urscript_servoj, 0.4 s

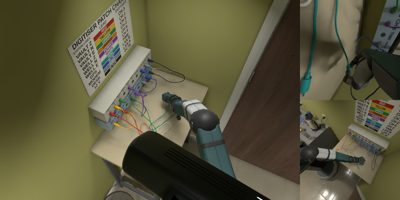R joints -39 62 81 -19 -73, 650 446 909, 80 -9 -60, 1 99 -14, 3, tips 18 33 107, 18 57 109, 7 45 63. Torso joints 713. Base. Camera -100 179 2004, 49 29 -82, 45 -89 -4
servoj([-0.6849, 1.0821, 1.4148, -0.3294, -1.2719])
rq_move(248)
set_thumb([0.018, 0.033, 0.107])
set_index([0.018, 0.057, 0.109])
set_middle([0.007, 0.045, 0.063])
set_torso([0.713])
set_base([0.000, 0.000, 0.0000])

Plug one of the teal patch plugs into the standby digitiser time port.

servoj([-0.7084, 0.9591, 1.4847, -0.1810, -1.9395])
rq_move(255)
set_thumb([0.020, 0.051, 0.097])
set_index([0.023, 0.039, 0.097])
set_base([0.000, 0.000, -0.0001])
